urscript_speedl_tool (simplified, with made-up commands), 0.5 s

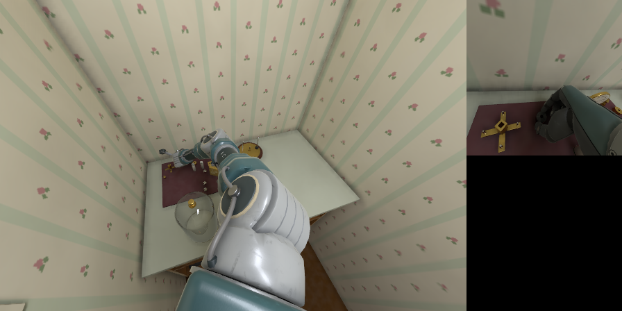R -315 767 608, -33 94 7, 21 0 98, 11, tips 15 28 124, 15 64 125, 6 43 74, -10 40 66, -21 39 60. Base. Head -73 49. Camera 790, 0 75 66, 100 0 0

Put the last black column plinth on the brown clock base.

speedl(in_tool([0.000, 0.000, 0.000, 0.00, 0.00, 0.00]), a=5)
rq_move(255)
set_thumb([0.002, 0.030, -0.010])
set_index([0.004, -0.030, -0.011])
set_middle([0.000, -0.002, -0.005])
set_ring([-0.001, 0.000, -0.006])
set_little([0.000, 0.001, -0.004])
set_base([0.000, 0.000, 0.000])
set_head([0.00, 0.00])
